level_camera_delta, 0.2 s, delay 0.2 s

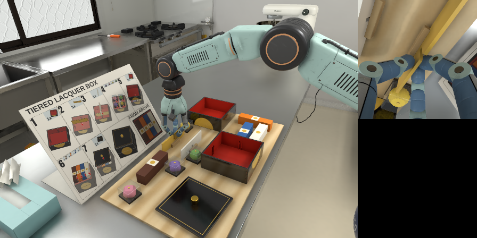R -34 505 780, 0 100 1, -84 0 54, 4, tips 0 -13 147, 9 5 146, -5 4 147. Base. Camera 553, -2 50 87, 100 4 0

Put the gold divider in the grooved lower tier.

R500497500500500500496t500514494i485491491m511492491 B500500500
